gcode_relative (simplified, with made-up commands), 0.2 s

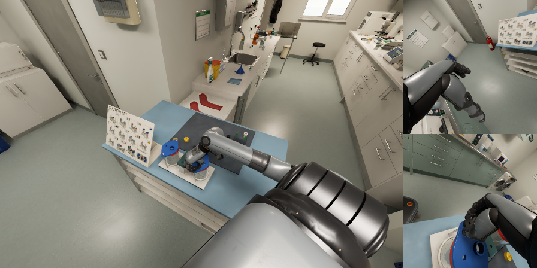R 456 -271 168, 0 0 -100, 37 93 0, 19, tips 16 27 123, 25 62 125, 6 62 124, -14 43 56. L 371 482 600, 0 0 -100, -100 0 0, 96, tips 17 13 122, 29 -106 123, 6 -107 125, -18 -107 121. Base. Head -38 45. Camera 114 -50 825, 56 -44 -71, -62 -79 0

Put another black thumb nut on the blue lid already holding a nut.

T1 G91 G1 X0.2 Y-0.2 Z-1.0 A0.0 B0.0 C-3.0 S4.2
